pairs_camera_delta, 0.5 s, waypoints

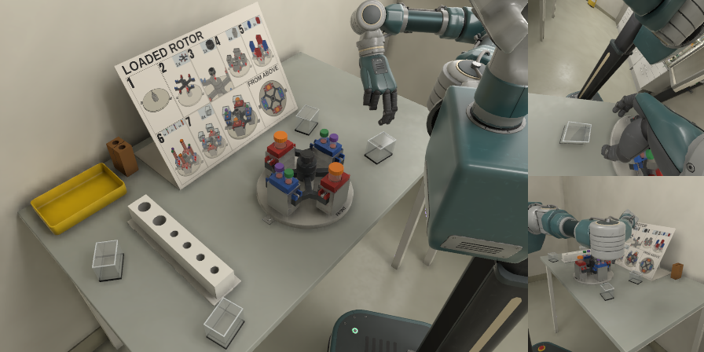R 286 -164 1054, 1 71 70, 25 68 -69, 64, tips 15 8 124, 24 86 125, 6 86 125, -10 40 65, -21 39 59. Base. Camera 1583, -1 -71 -71

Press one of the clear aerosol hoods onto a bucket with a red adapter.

position x=+36 y=+38 z=+66 rotation rx=-0.1 ry=-15.9 rz=-16.3 grip=+1 thumb thumb_x=+0 thumb_y=-1 thumb_z=+0 index index_x=+0 index_y=+0 index_z=+0 middle middle_x=+0 middle_y=+0 middle_z=+0 ring ring_x=+0 ring_y=+0 ring_z=+0 little little_x=+0 little_y=+0 little_z=+1 | base forward=+0 left=-1 turn_left=+0.0
